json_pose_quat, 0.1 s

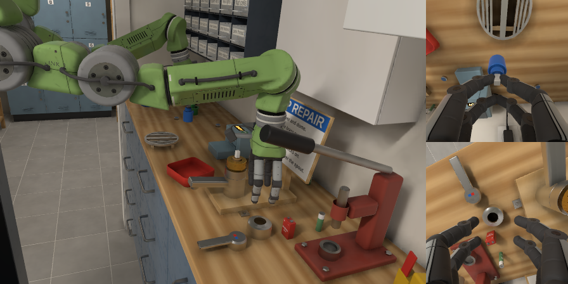R 609 -226 109, 1 0 -100, 18 98 0, 54, tips 18 -35 147, 18 35 146, -18 35 147, -18 -35 146. L 508 276 160, 29 2 -96, -6 100 0, 4, tips 18 10 146, 18 -10 146, -18 -5 145, -18 5 145. Base. Camera 379 -820 477, 17 90 -39, 98 -16 6
{"right": {"position": [0.609, -0.226, 0.109], "rotation": [0.005, 0.088, 0.996, -0.001], "gripper": 0.054, "thumb": [0.018, -0.035, 0.147], "index": [0.018, 0.035, 0.146], "middle": [-0.018, 0.035, 0.147], "ring": [-0.018, -0.035, 0.146]}, "left": {"position": [0.508, 0.276, 0.160], "rotation": [0.149, -0.030, 0.988, 0.005], "gripper": 0.004, "thumb": [0.018, 0.010, 0.146], "index": [0.018, -0.010, 0.146], "middle": [-0.018, -0.005, 0.145], "ring": [-0.018, 0.005, 0.145]}, "base": [0.000, 0.000, 0.000]}

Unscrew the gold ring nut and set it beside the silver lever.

{"right": {"position": [0.604, -0.200, 0.155], "rotation": [-0.001, 0.170, 0.985, 0.000], "thumb": [0.019, -0.035, 0.146], "middle": [-0.018, 0.035, 0.146], "ring": [-0.018, -0.035, 0.147]}, "left": {"position": [0.508, 0.277, 0.160], "gripper": 0.000, "thumb": [0.018, -0.012, 0.135], "index": [0.018, 0.022, 0.126], "middle": [-0.018, 0.022, 0.128], "ring": [-0.018, -0.022, 0.128]}}
